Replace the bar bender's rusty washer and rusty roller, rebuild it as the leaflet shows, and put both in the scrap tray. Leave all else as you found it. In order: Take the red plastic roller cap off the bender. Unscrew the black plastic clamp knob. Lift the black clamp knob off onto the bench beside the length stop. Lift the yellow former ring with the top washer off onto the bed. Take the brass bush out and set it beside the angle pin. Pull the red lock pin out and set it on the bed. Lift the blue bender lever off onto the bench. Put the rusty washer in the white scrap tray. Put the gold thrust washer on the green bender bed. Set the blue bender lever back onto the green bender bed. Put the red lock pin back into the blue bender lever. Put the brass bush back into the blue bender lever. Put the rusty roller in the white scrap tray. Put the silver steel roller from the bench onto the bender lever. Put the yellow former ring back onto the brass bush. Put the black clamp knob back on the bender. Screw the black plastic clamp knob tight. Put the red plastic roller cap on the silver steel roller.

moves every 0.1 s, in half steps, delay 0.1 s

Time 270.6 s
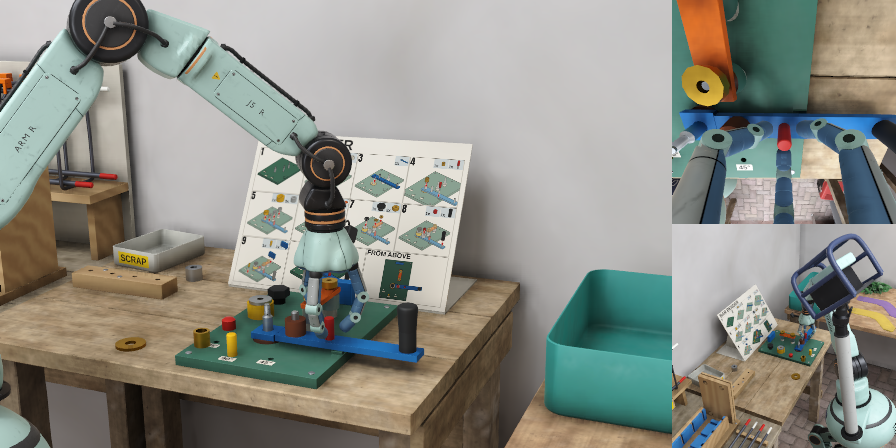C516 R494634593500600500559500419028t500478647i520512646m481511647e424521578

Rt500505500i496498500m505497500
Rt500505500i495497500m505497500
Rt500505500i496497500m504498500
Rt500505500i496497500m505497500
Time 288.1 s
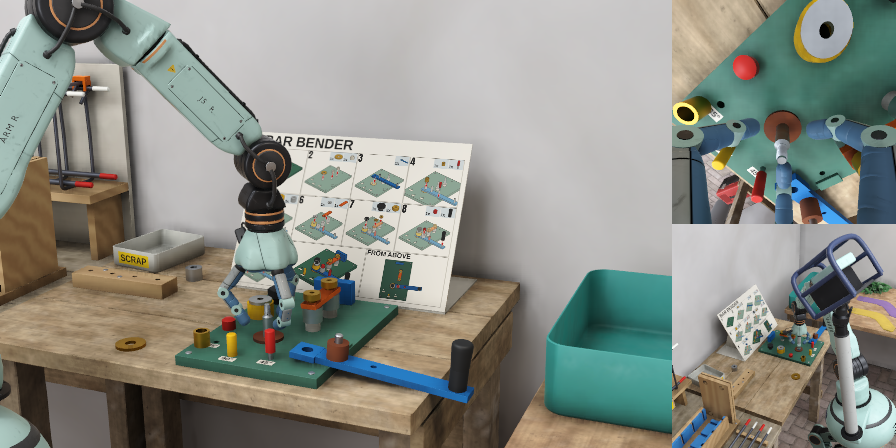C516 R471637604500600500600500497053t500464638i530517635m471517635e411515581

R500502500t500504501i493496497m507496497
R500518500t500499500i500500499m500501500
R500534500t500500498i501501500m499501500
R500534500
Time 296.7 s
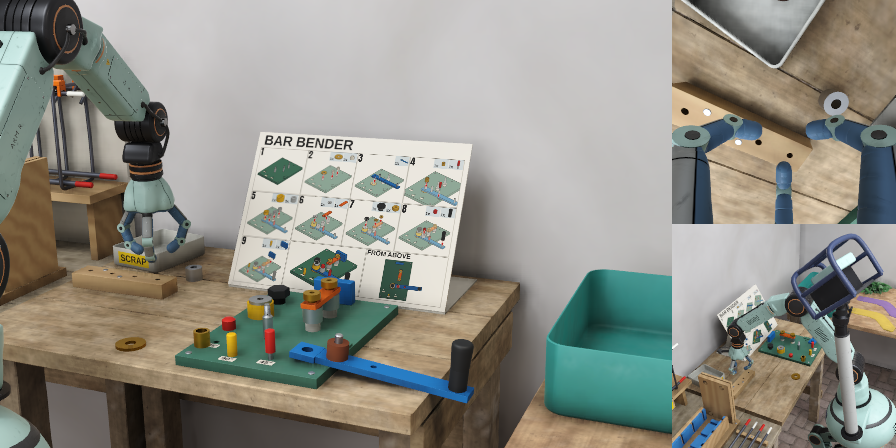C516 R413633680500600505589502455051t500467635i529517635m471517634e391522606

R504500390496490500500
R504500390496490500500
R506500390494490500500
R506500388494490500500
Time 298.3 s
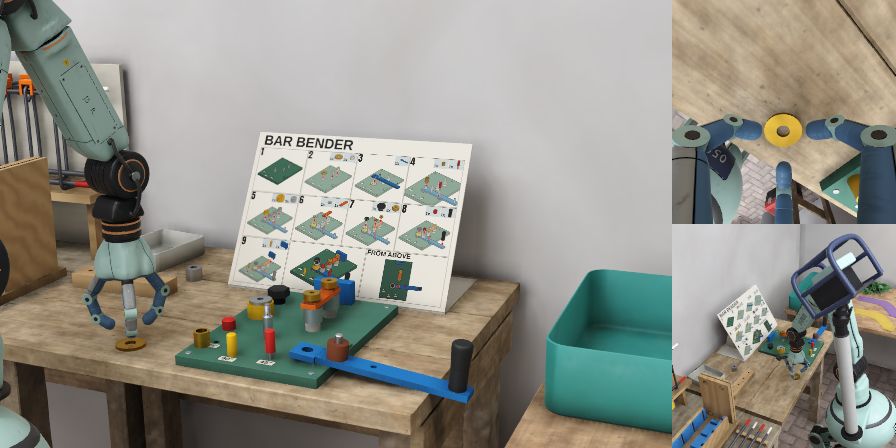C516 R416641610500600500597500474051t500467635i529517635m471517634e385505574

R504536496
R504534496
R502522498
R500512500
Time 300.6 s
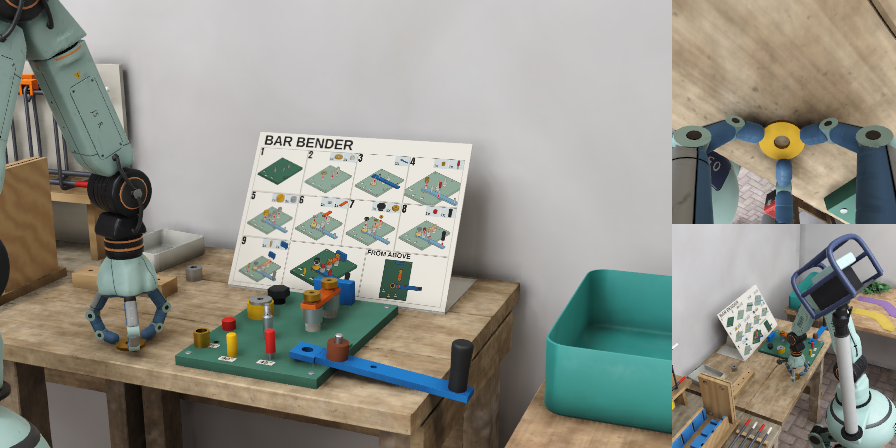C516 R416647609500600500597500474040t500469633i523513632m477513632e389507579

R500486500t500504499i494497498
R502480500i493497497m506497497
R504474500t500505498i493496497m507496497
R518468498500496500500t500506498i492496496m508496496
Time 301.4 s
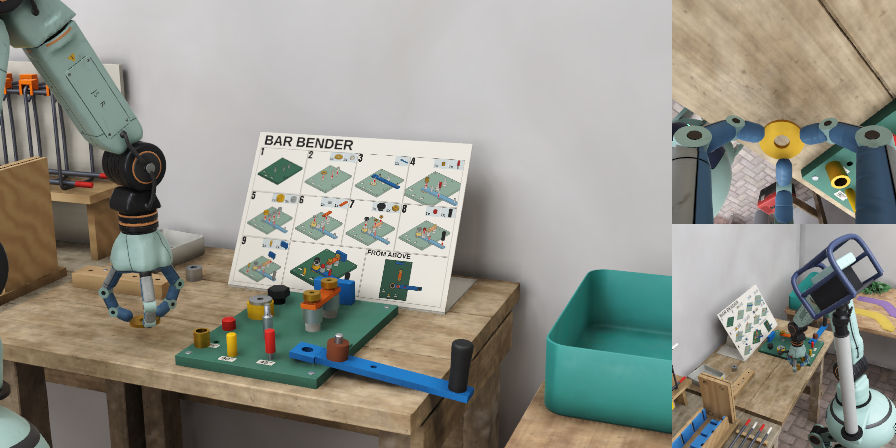C516 R423637609500600500598500478039t500469633i523513632m477513632e385504573

R600476492500490498500
R602478490498488498500t500509496i488493493m512493493
R600478490498488498500
R598480490500490498500
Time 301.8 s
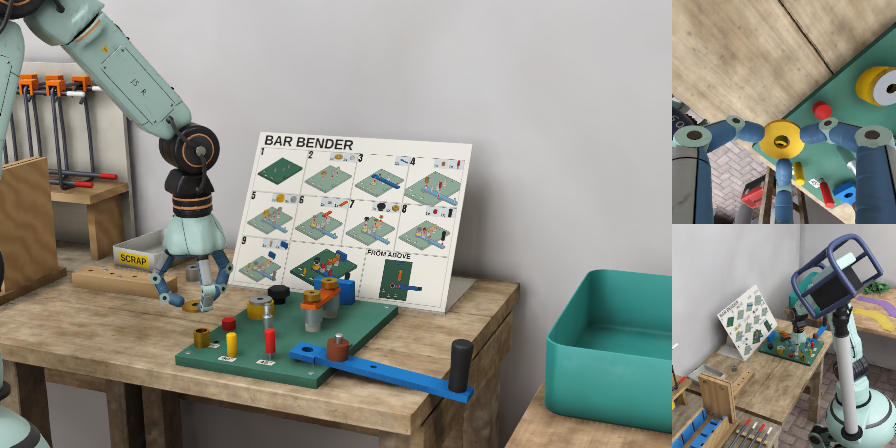C516 R447630607500600500599500487039t500469633i523513632m477513632e392506575

R594482492500490500500
R580484492500490500500
R558488494
R534492496498498498500
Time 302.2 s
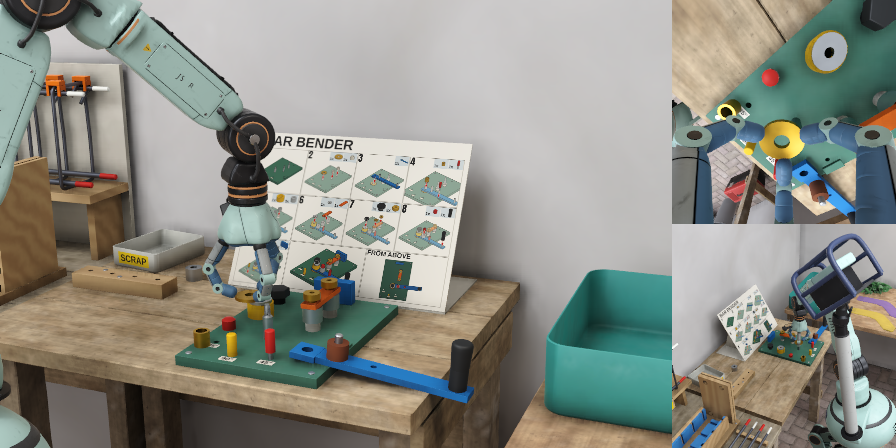C516 R467626605499600500600501495039t500469633i523513632m477513632e403510578

R514496500498498498500
hold
hold
hold
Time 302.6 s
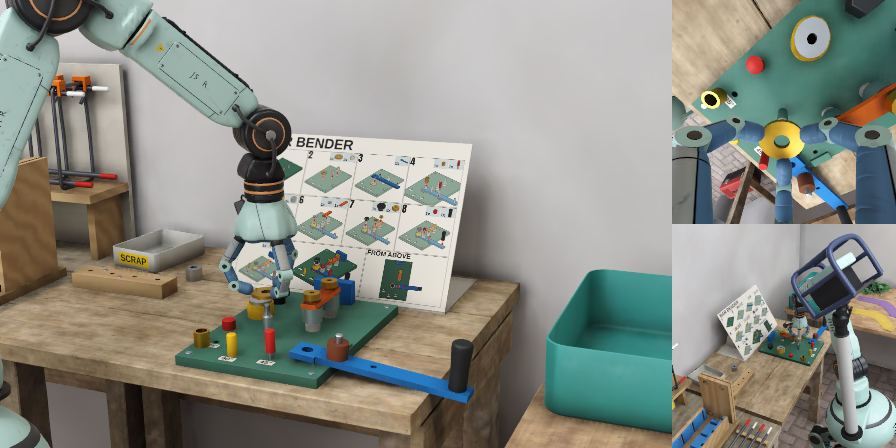C516 R471625604500600500600500497039t500469633i523513632m477513632e405511578

R498512500
R498524500
R500532500
R500534500
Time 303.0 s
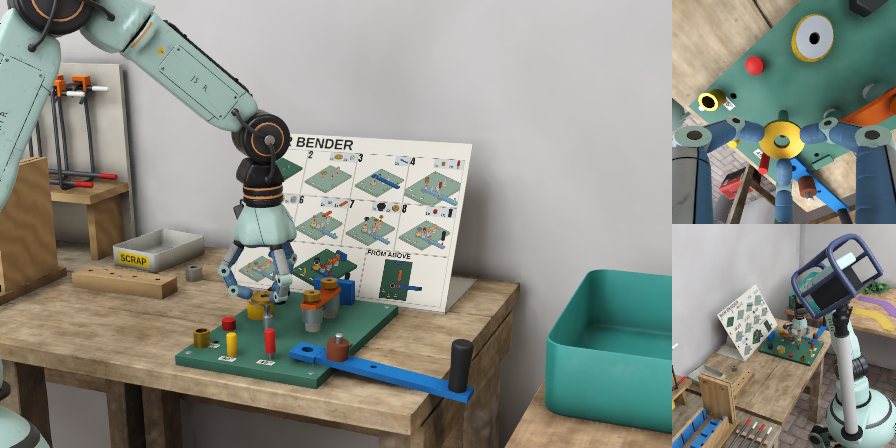C516 R471628604500600500600500497039t500469633i523513632m477513632e406512579

R498528500
R498522500
R500520500
R500522500
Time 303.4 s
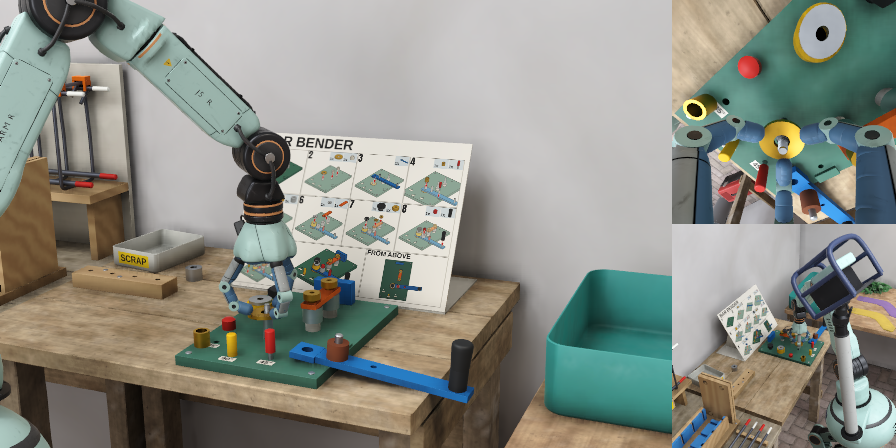C516 R471634604500600500600500497039t500470633i523513632m477513632e409514581

R500530500
R500534500
R500530500
R500520500
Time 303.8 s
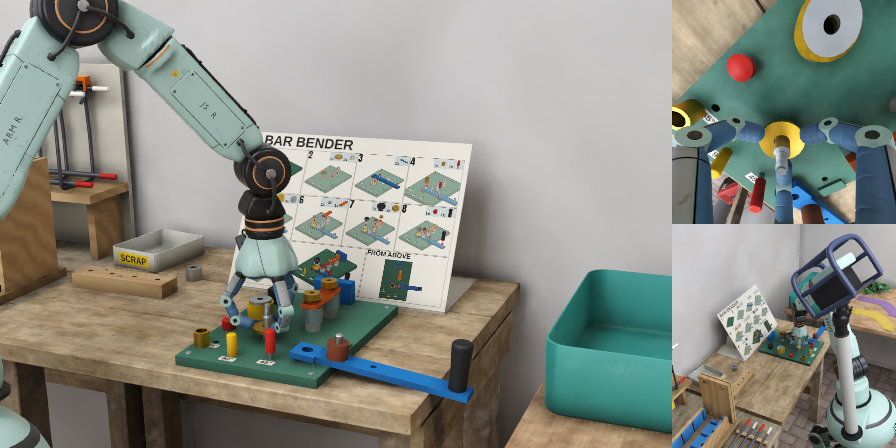C516 R471640604500600499600500497039t500470633i523513632m477513632e413516582

R498510500
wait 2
Rt500506497i490495495m509494495
R500496500t500502499i496498498m503498498
R500490500t500499501i501500500m499501500
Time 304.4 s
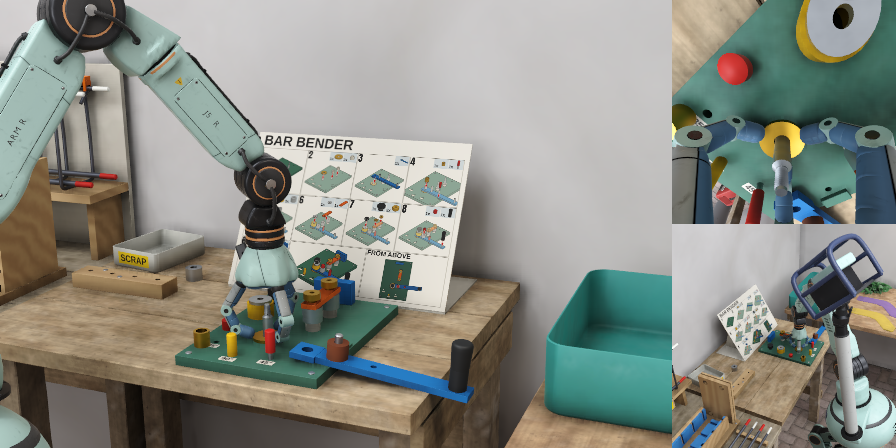C516 R471643604500600500600500497039t500470633i523513632m477513632e414517583

R500482500t500497504i503502500m497502500
R500464500t500494507i505503502m495503501
R500446500t500487511i516510514m484509514
R500434500t500481510i517510513m483510513
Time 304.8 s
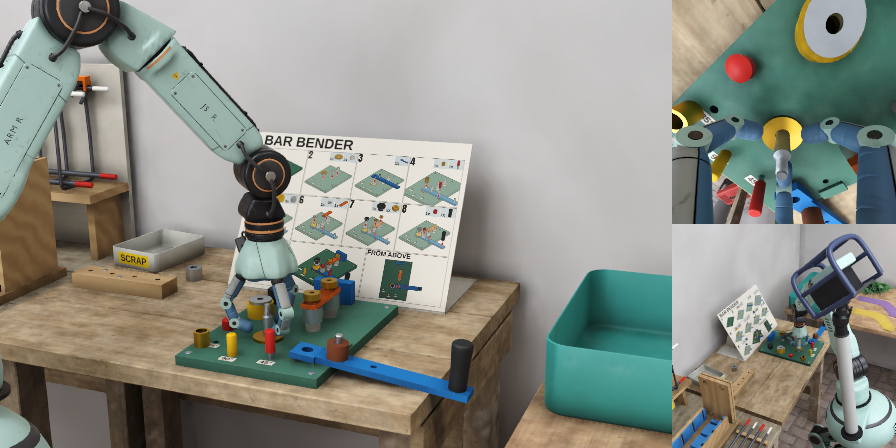C516 R471639604500600500600500497045t500467637i525514632m475515632e412516582

R502432498500502500500t500485506i516510511m483509511
R518444486500514500500
R534462472498530500500
R548482462498554502500
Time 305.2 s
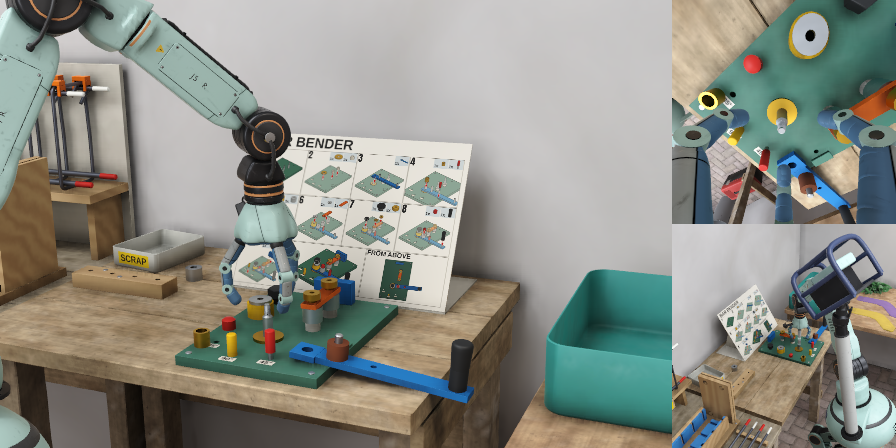C516 R473625603500600500600500492085t500449647i544525646m456525646e405511578

R554500454496576502500
R558512452494590502500
R558518452496592502500
R556520454496592502500
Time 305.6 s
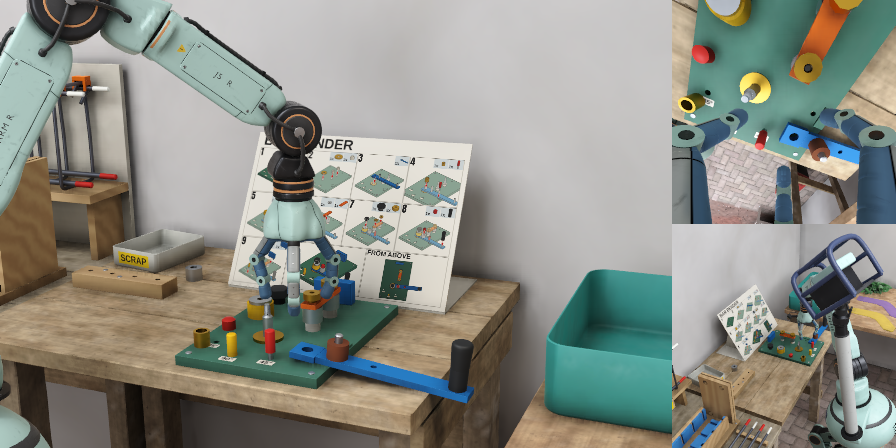C516 R484624594498600498582501443087t500448646i545526647m455526647e413515577

R556520454496592502500
R556522454498592502500
R556522452498592504500
R556520452498588504500
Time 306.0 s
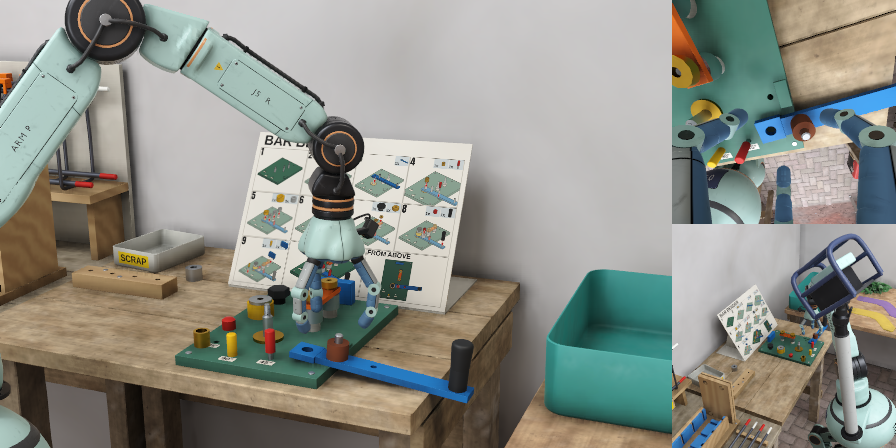C516 R496628583493600499525500403087t500448646i545526647m455526647e426521574

R554520454500586502500
R546518462500566502500
R534514472500542500500
R520508484500520500500
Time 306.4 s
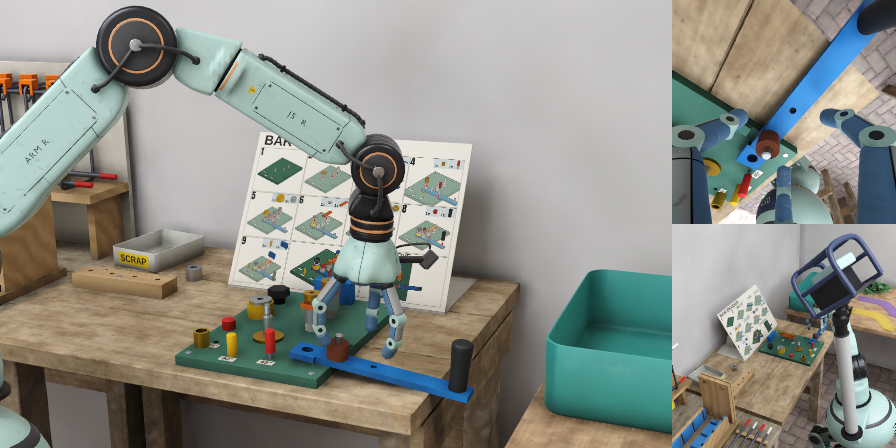C516 R507632574490599503466500406087t500448646i545526647m455526647e436529569

R506502494500506500500
hold
hold
R502514502
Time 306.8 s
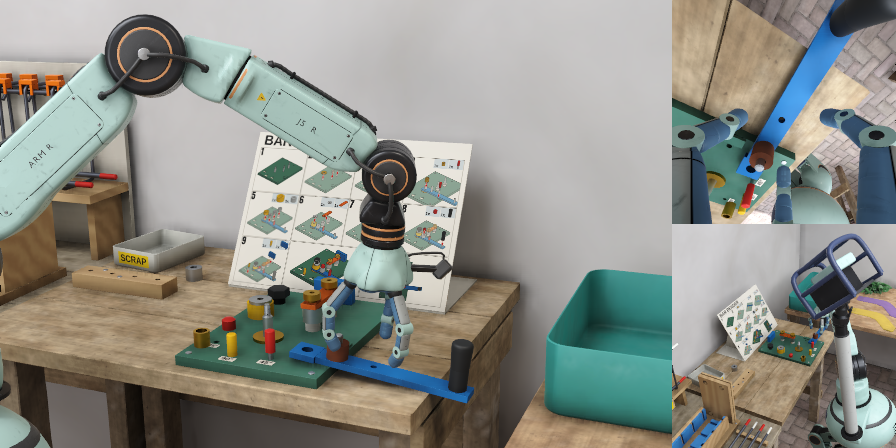C516 R510633572490599504458500409087t500448646i545526647m455526647e438531568

R506530504
R506536502500498500500
R504530500
R500524500
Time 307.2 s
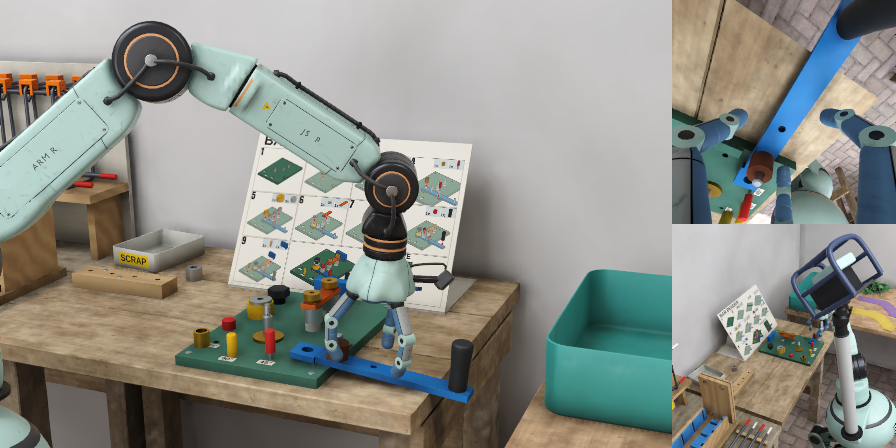C516 R511638572490599504458500409087t500448646i545526647m455526647e441533568

R500516502
R500510502
hold
hold
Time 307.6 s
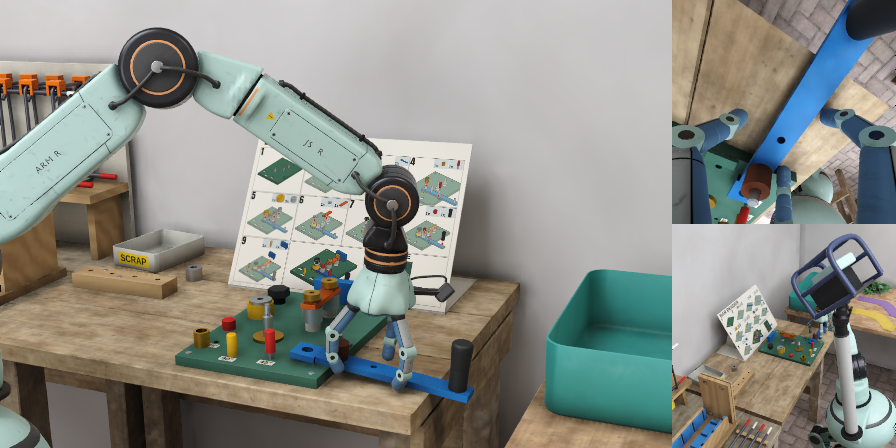C516 R511642572490599504459500409087t500448646i545526647m455526647e442535568

hold
Rt500521500i483490500m517490500
Rt500518505
Rt500527499
Rt500527495i490494499m512494499
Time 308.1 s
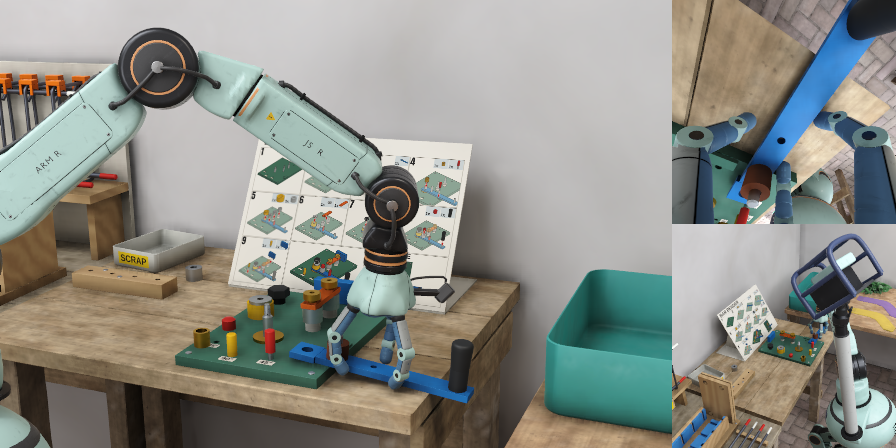C516 R511643572490599504459500409063t500462648i535521647m465520647e442535568

Rt500531491i490492498m513492498
Rt500529489i489491497m513491497
Rt500529488i489487495m512488496
Rt500530486i488482494m511483495
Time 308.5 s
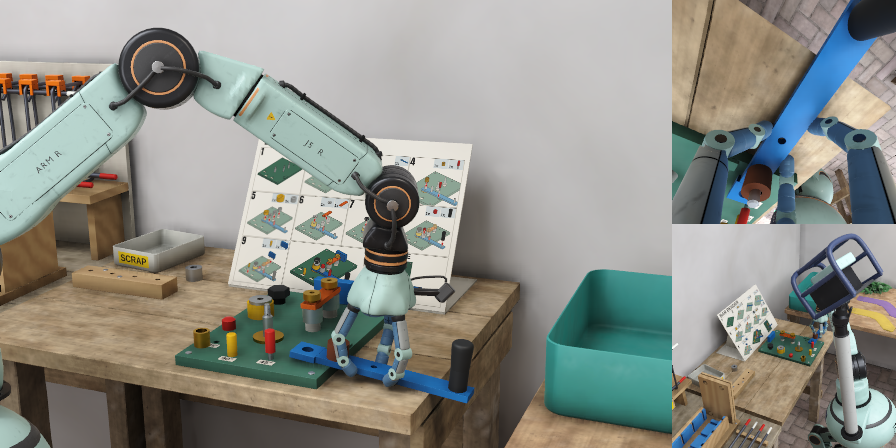C516 R511643572490599504459500409044t500479648i529521648m473521647e442535568

Ri488477492m509477493
hold
hold
hold
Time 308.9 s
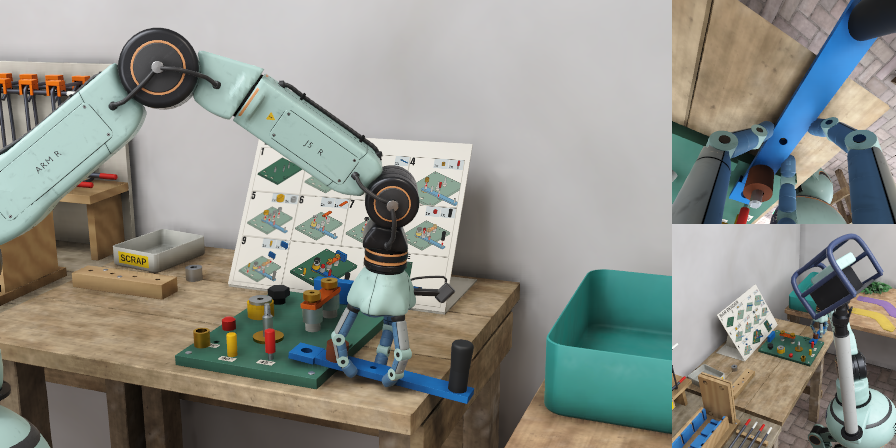C516 R511643572490599504459500409043t500480649i528521647m473521647e442535568

R500494500
R500488500
R500478500
R498468502
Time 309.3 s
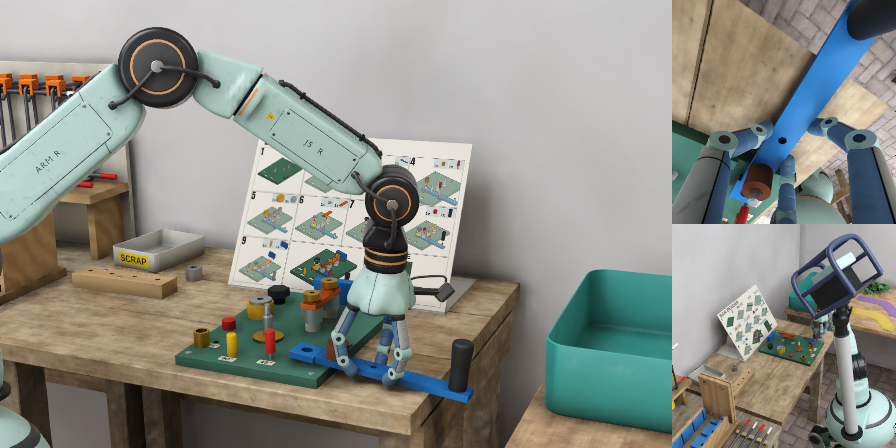C516 R511642572490599504459500409043t500479649i528520647m473520647e442535568

R492452510500500498500
R484438522498500496500
R472434536496500494500
R462440548496500492500
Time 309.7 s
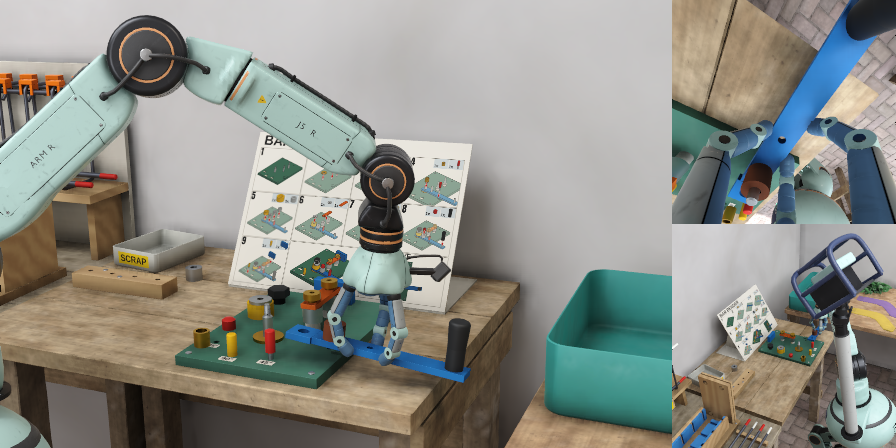C516 R509634574491600504459500409043t500478649i528520647m473520647e437530569

R456448554498500492500
R456454556498500492500
R458464556496502494500
R462476550496502494500
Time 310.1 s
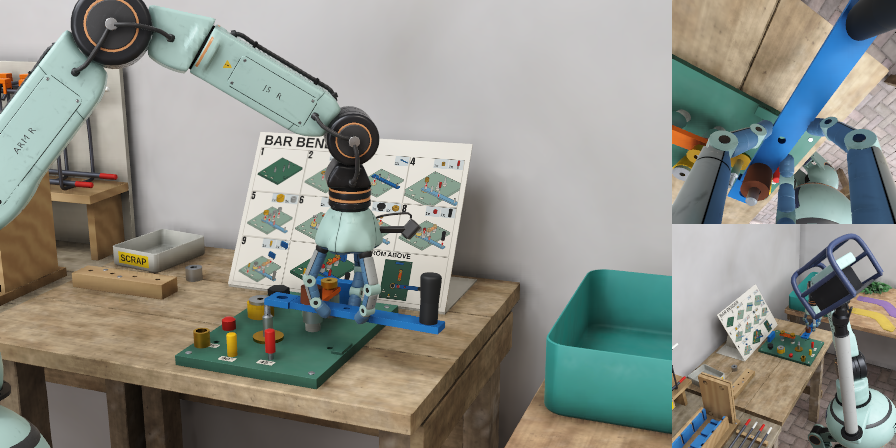C516 R501623585497600502459500409043t500478649i528520647m473520647e425521574

R476498532
R490512514
R498510502
hold
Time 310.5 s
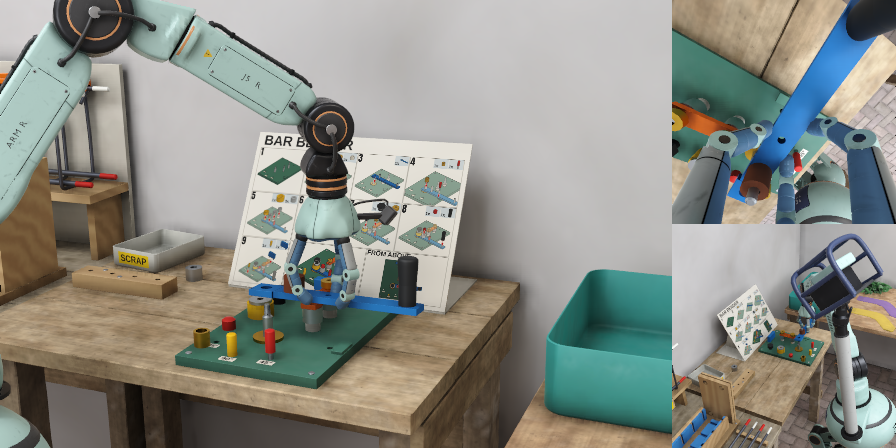C516 R495622593500600499458499409043t500478649i528520647m473519647e420518577

hold
hold
R500496500504498498500
R500498500506498496500
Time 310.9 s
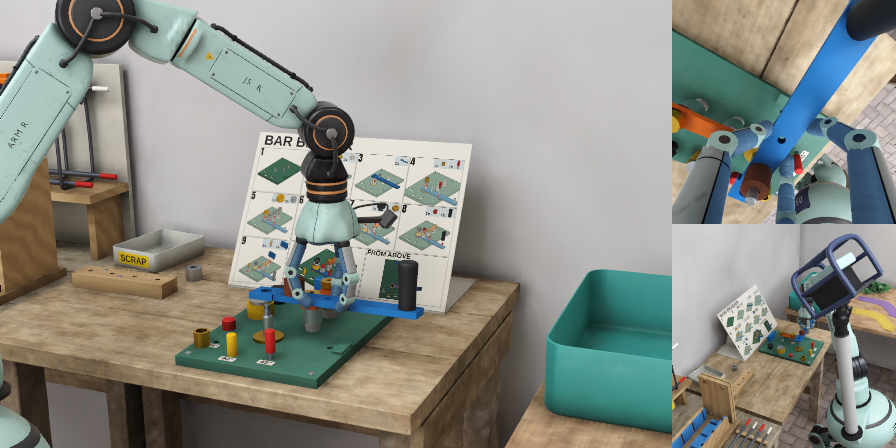C516 R495623593500600500458500409043t500478649i528520647m473519647e420518577

R500502498504498496500
R500508500502500498500
R500512500
R500514500
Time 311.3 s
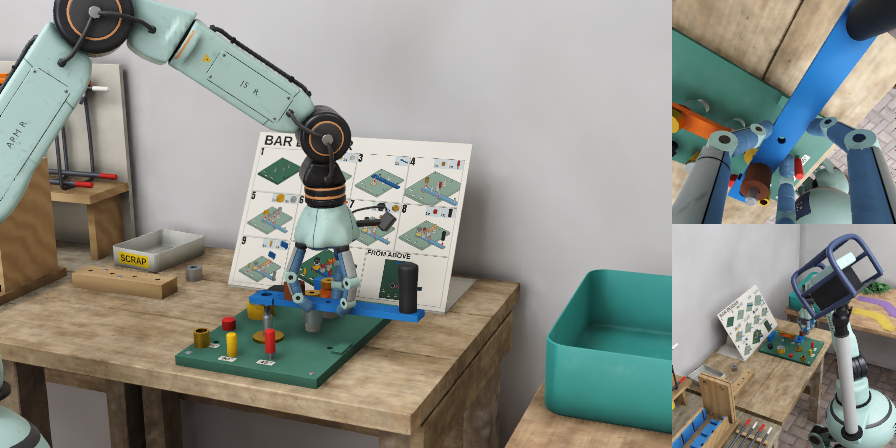C516 R495625593502600503459503409043t500478649i528520647m473519647e420518576

R498514500
R498512500
R500510500
R500510500
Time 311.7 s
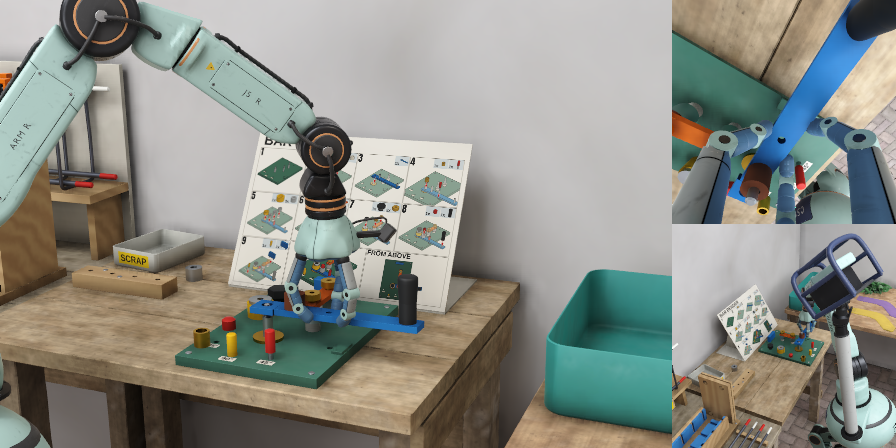C516 R495629593502600503458503409043t500478649i528520647m473519647e421519577

R500512500
R500512500
R500516500
R498518500
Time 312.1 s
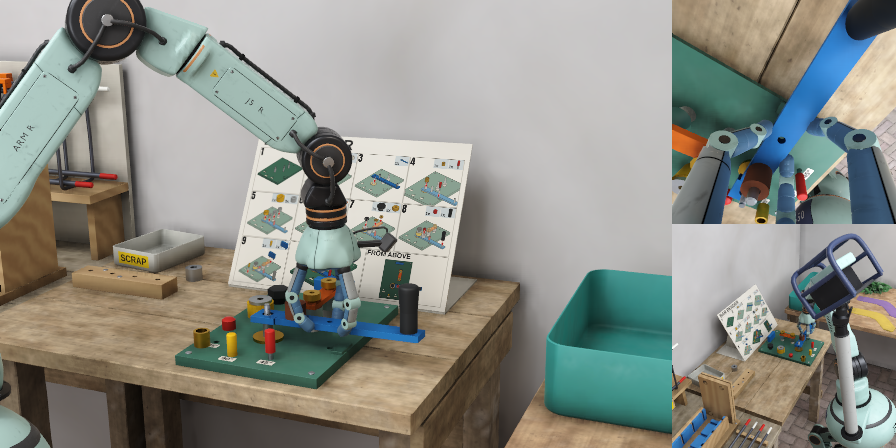C516 R495633593502600503459503409043t500478649i528519647m473520647e423521577

R498516500
R500512500
R500508500
R500504500
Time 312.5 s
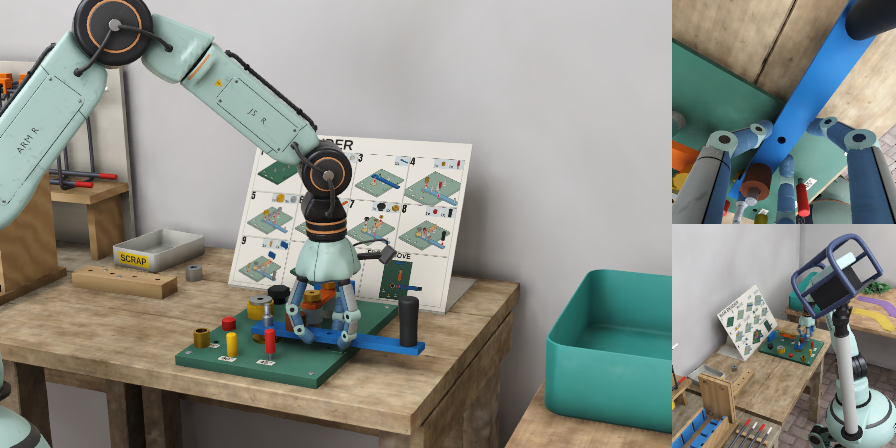C516 R495638593502600503459503409043t500478649i528519647m473520647e425522578

R500500500
hold
hold
R500498500t500530485i500496500m499497500
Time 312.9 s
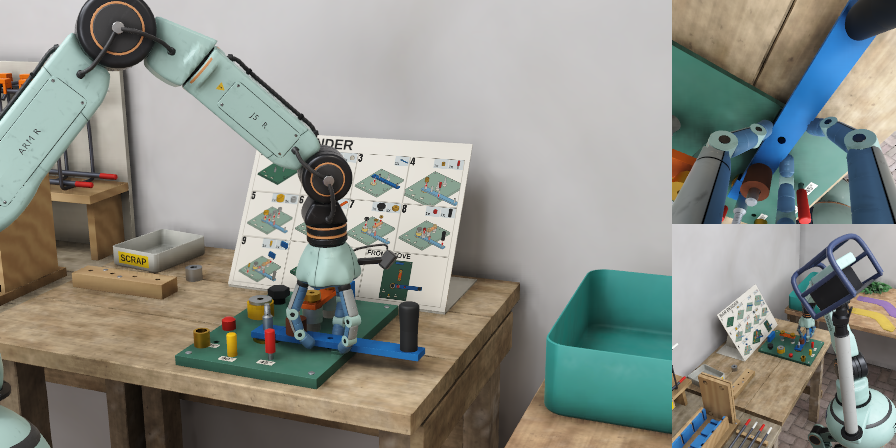C516 R495639593501600503459503409043t500478649i528519647m473520647e426523578

Rt500519493i506500502m493500502
R498498500t500490503i520508504m480508504
R498498500t500454504i532514502m467515502
Rt500442500i537517498m463517498
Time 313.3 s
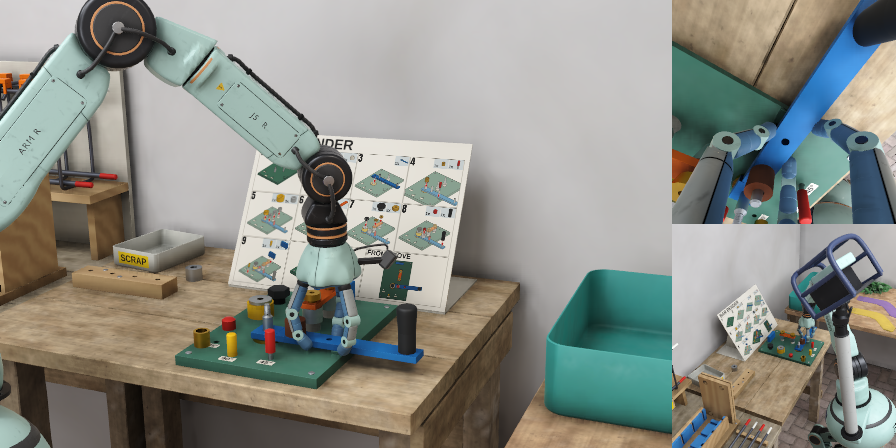C516 R495639593502600503458503409051t500481649i532526649m468525649e426523578

Rt500453495i527512495m473513495
Rt500473493
hold
hold
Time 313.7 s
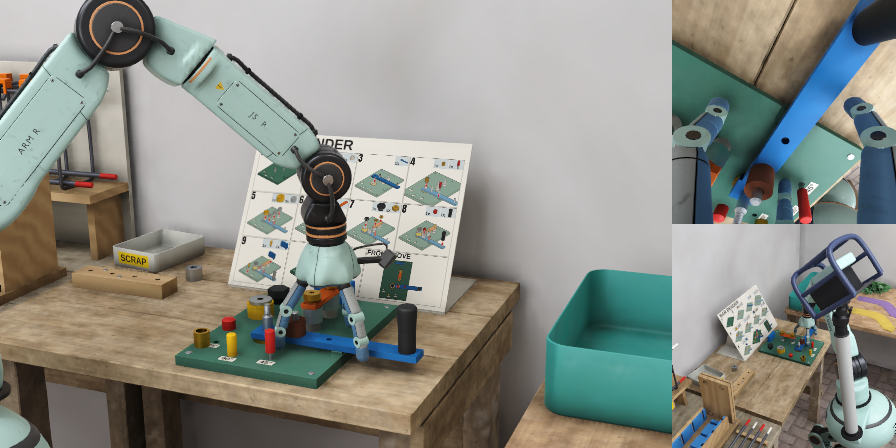C516 R495639593502600503458503409141t500423648i568540647m432541647e426523578

Rm499500500
hold
R500498500t500506500i494497500m506496500
R500490500t500512500i489494500m511494500
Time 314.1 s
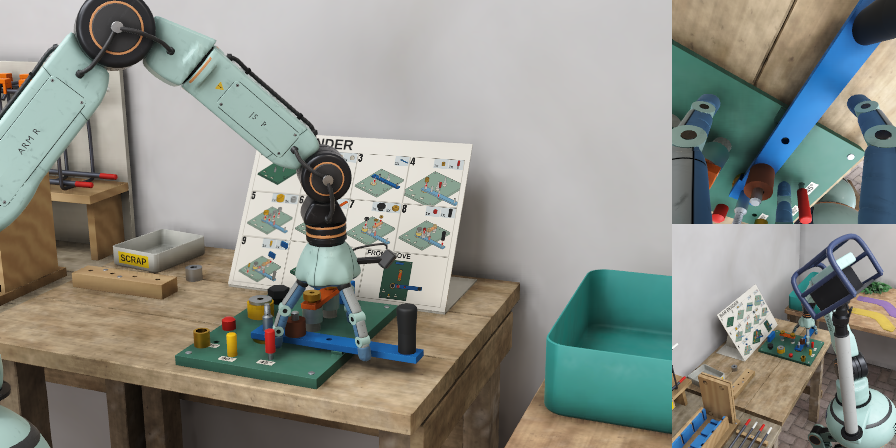C516 R495639593502600503458503409142t500418647i571541646m429541646e426523578

R500478500t500512500i489494500m510494500
R500468500t500509500i490494500m509494500
R496462498500498500500t500506500i489494500m510494500
R482458492500488500500t500505500i489494500m510494500
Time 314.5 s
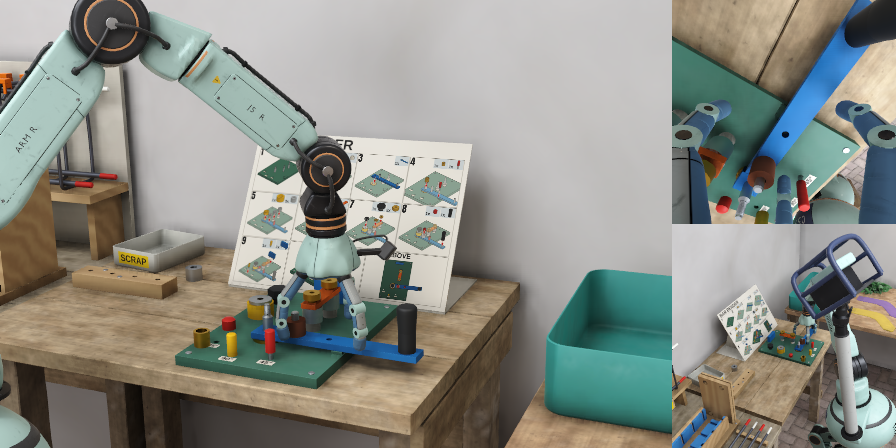C516 R495635593502600503458503409121t500431647i559534646m440534647e424521577

R464456486498474502500t500506499i489494500m510495500
R444462478498464502500t500507499i489494500m510494500
R426472470498458502500t500508500i489494500m510494500
R424484470496456502500t500508500i490494500m510494500
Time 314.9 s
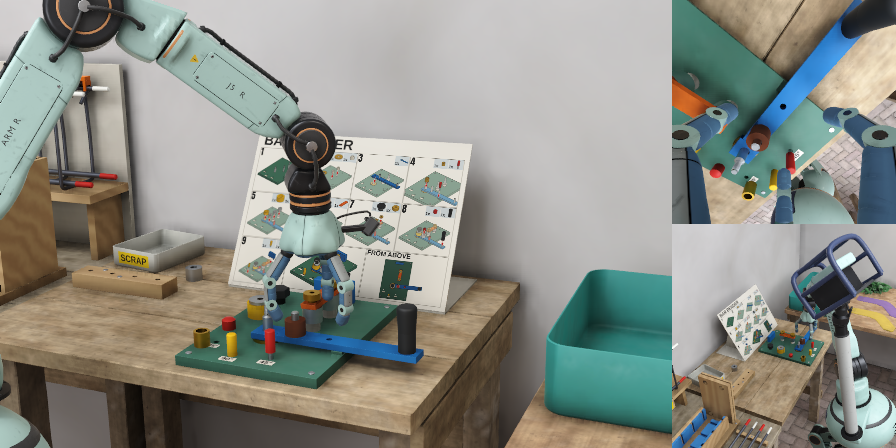C516 R488626590501600502475503403097t500438647i546527646m452528647e415515575

R432496474496456502500t500509500i490494500m510494500
R454510482496466502500t500509500i490494500m510494500
R476520490498480502500t500509500i490494500m511494500
R492514496t500511500i490494500m511494500
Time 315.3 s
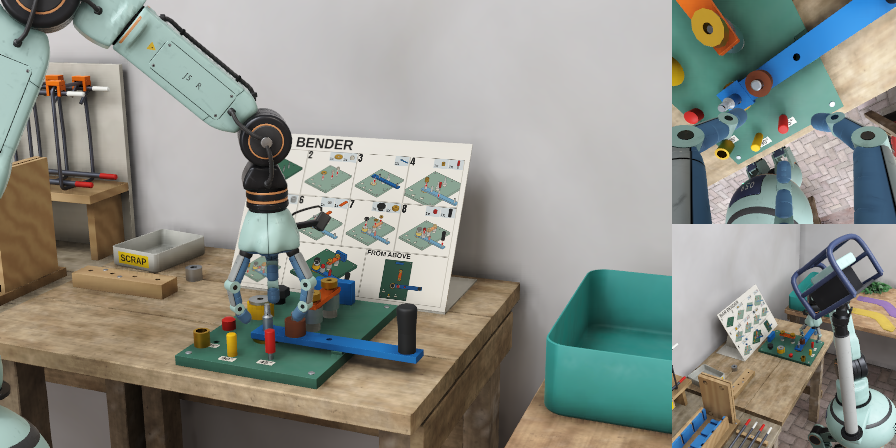C516 R474624585501600500505500400073t500448647i534520647m464521647e404509573

R498504500500498500500t500512500i490494500m511494500
R500500500t500512500i491495500m510494500
Rt500512500i496497500m505497500
Rt500512500i497498500m504498500
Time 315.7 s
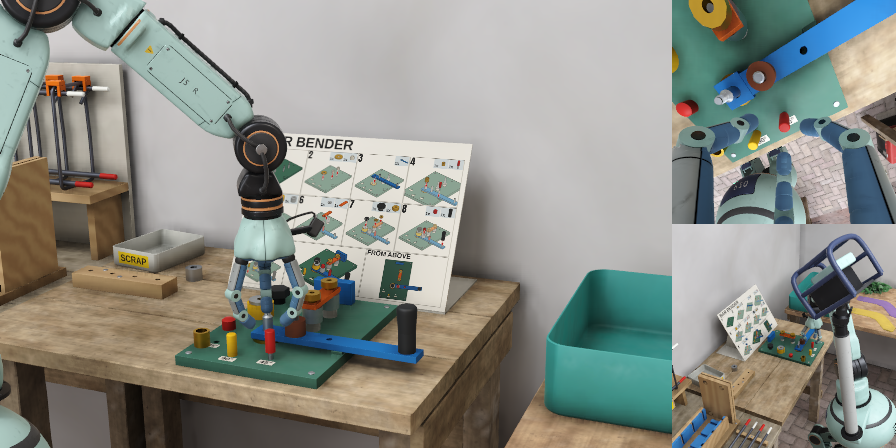C516 R473626584500600500509500400046t500462647i523514647m476514647e404509573

Rt500512500
Rt500509497i486492494m515491494
Rt500504500i499500500m501499500
R500502500t500510496i488493494m513493494
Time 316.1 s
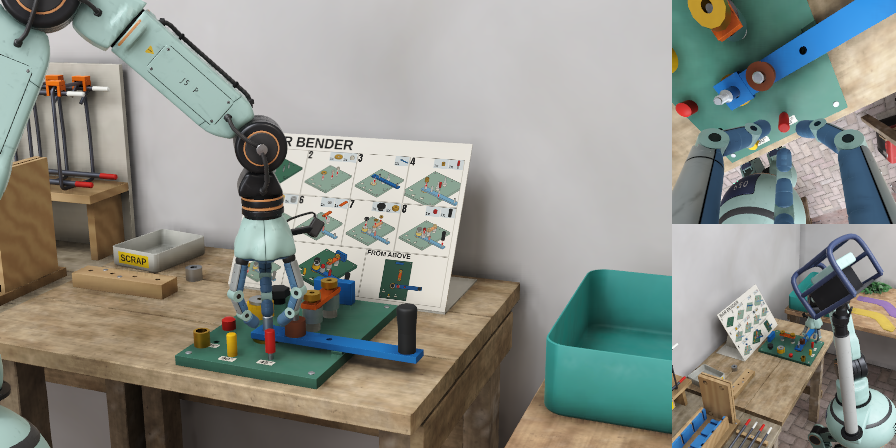C516 R473626584500600500509500400029t500476646i519511646m481511646e404509573

R502516502t500500501i506503502m494504502
R504528502i505503502
R502532502
R500532500
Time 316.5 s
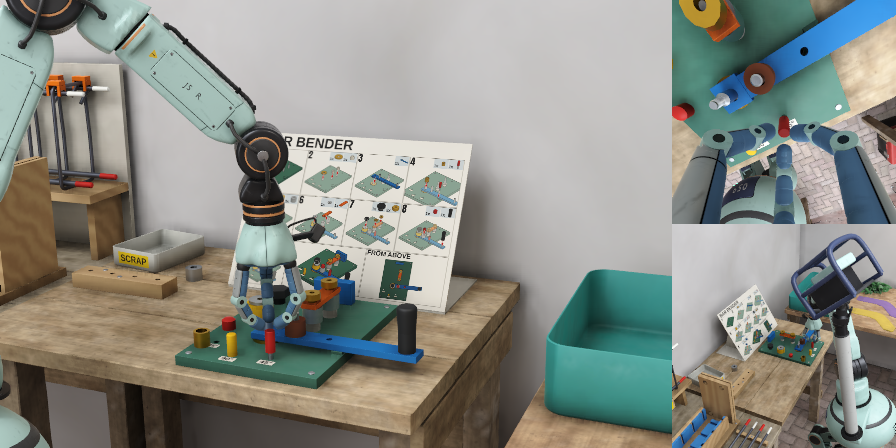C516 R473629584500600500509500400022t500479645i516509645m484509645e406510574

R500524500t500499501
R500516500
hold
R500502500
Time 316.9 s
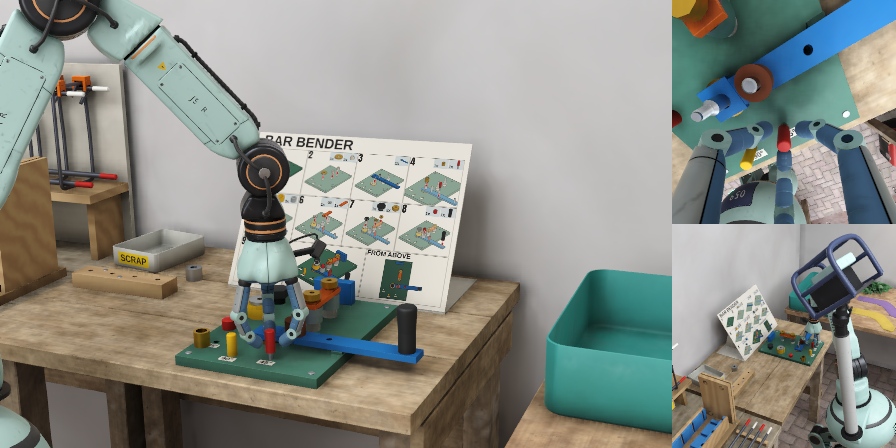C516 R473635584500600500509500400029t500477647i520511646m481511646e410512574

hold
hold
Rt500505500i496498500m503498500
hold
Rt500506500m504498500
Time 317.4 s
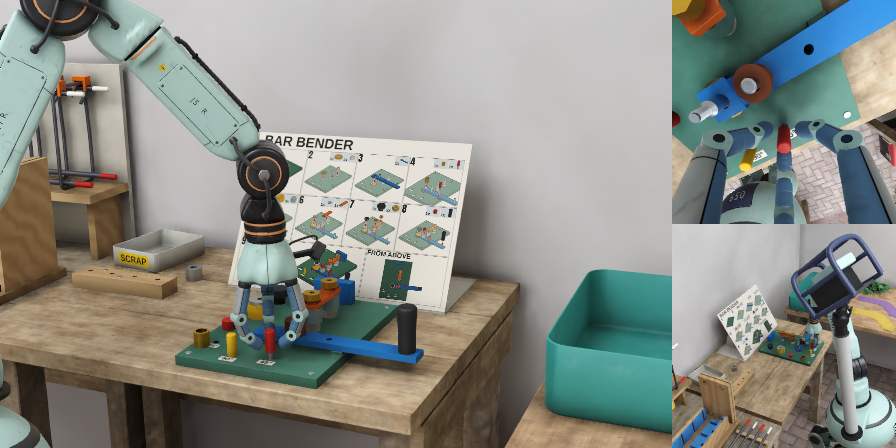C516 R473635584500600500509500400026t500479647i518511647m481511646e410512575

Rt500506500i496497500m504498500
Rt500505500i496497500m504498500
Rt500506500i496497500m504498500
Rt500506500i496498500m504497500
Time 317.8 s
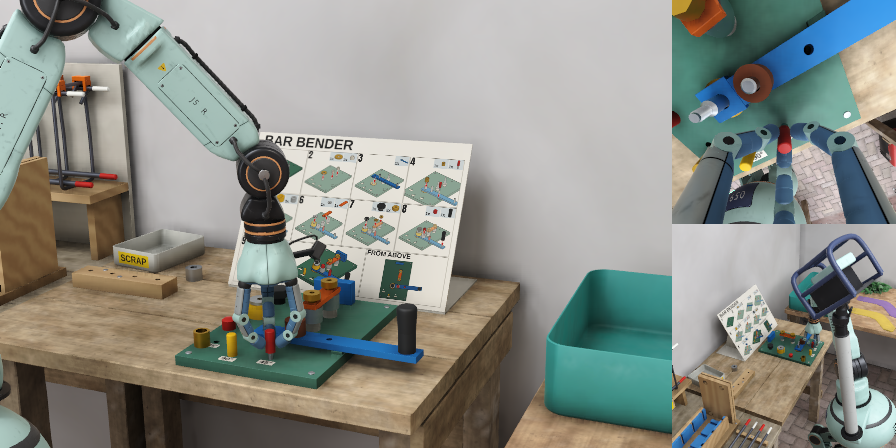C516 R473635584500600500509500400015t500486647i514508647m486509646e410512574

Rt500506500i495498500m504497500
Rt500504498i495497498m504497498
Rt500509494i487492492m512493492
Rt500514490i481488486m519489486
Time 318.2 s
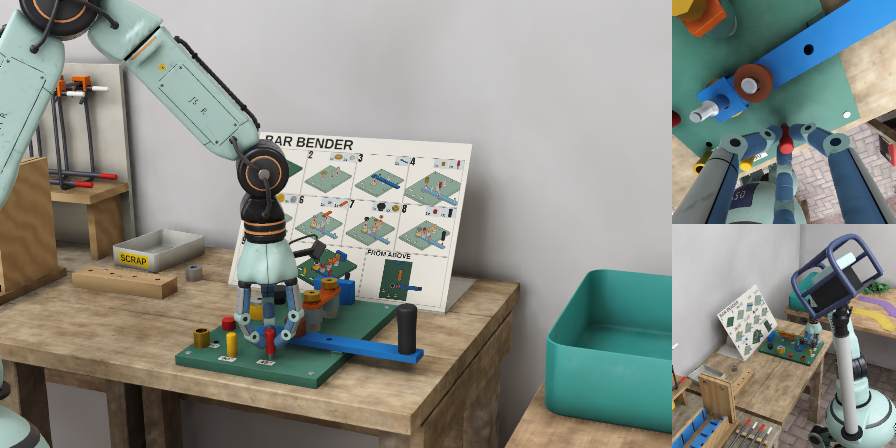C516 R473635584500600500509500400011t500489647i512507648m487508647e410512574

Rt500515491i480488486m520489487
Ri481489487
R500492500i481490487
R500484500
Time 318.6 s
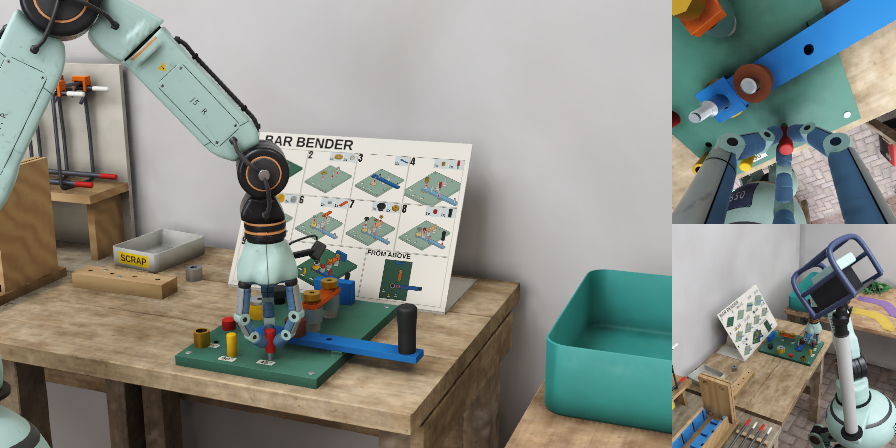C516 R473635584500600500509500400008t500490646i511506646m488507646e410512575

R500472500
R504464502500496500500
R526460512500482500500
R554464522498468502500
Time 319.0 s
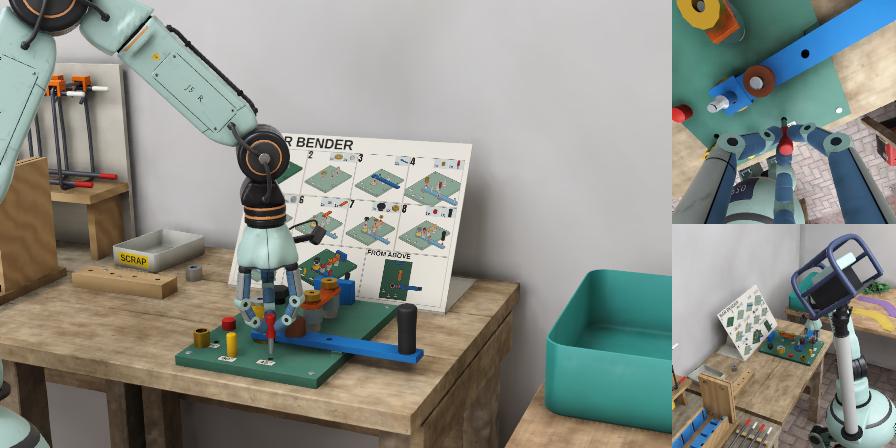C516 R474628585501600500512500401008t500490646i511506646m488507646e407511574

R576474530498454502500
R582484532500448500500
R570490528500450500500
R548494520500458500500
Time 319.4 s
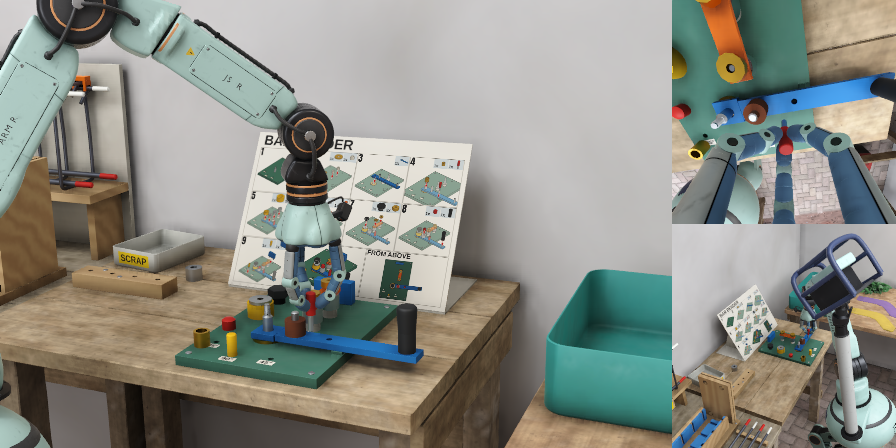C516 R490623591500600500545500411008t500490646i511506646m488507646e415515576

R524498510502476500500
hold
R500500500500500498500
hold
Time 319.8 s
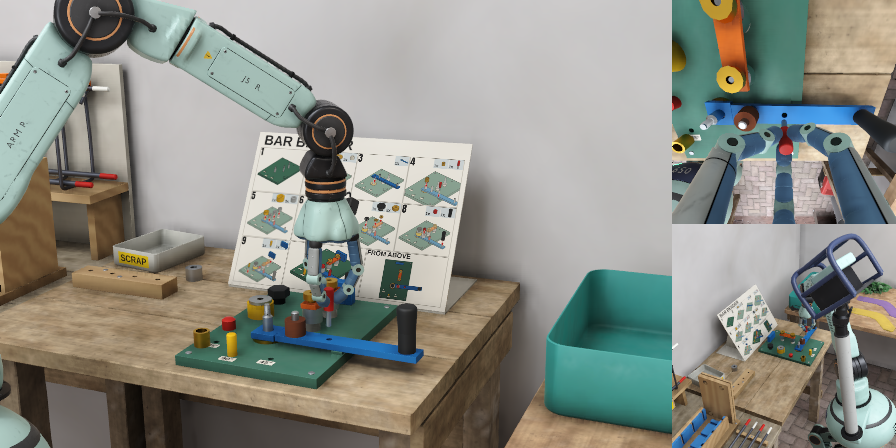C516 R495623593500600500558500418008t500490646i511506646m488507646e420518577

hold
R500512500
R500526500
R502528502
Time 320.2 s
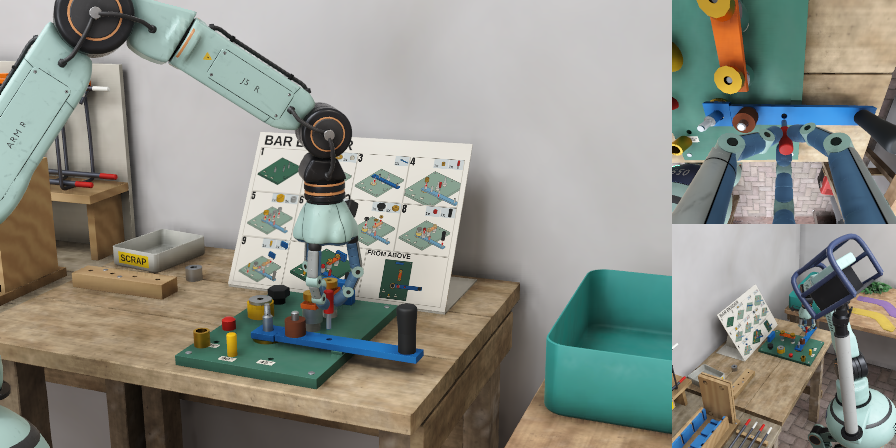C516 R494625593500600500558500418008t500490646i511506646m488507646e420518577

R500524502
R500520500m520491488
R500518500
R500510502
